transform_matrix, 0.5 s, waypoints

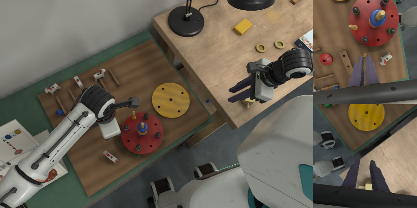R 368 -173 153, 13 23 -97, 87 -50 0, 28. L 384 279 132, 1 1 -100, -99 -10 -1, 7. Base. Camera 177 234 871, 31 -17 -94, -31 -95 7
right matrix: 0.482 0.867 0.127 0.368 0.837 -0.499 0.226 -0.173 0.259 -0.002 -0.966 0.153; gripper: 0.028
left matrix: 0.103 -0.995 0.010 0.384 -0.995 -0.103 0.006 0.279 -0.005 -0.011 -1.000 0.132; gripper: 0.007
base: 0.000 0.000 0.000

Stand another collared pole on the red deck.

right matrix: 0.482 0.867 0.128 0.368 0.837 -0.499 0.226 -0.173 0.260 -0.002 -0.966 0.153
left matrix: 0.102 -0.995 -0.002 0.335 -0.995 -0.102 0.001 0.236 -0.001 0.002 -1.000 0.126; gripper: 0.000
